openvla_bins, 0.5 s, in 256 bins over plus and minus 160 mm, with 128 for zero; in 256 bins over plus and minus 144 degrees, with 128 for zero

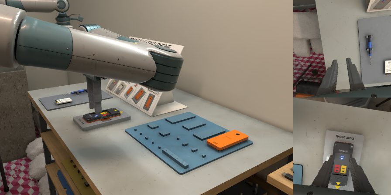R -187 36 940, 0 94 33, -54 -28 79, 40. L -399 -192 1292, 0 95 32, 58 26 -77, 23. Base. Camera 402, 0 -94 -33

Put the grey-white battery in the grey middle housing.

124 117 129 128 128 128 80 128 128 128 128 128 128 45 128 128 128
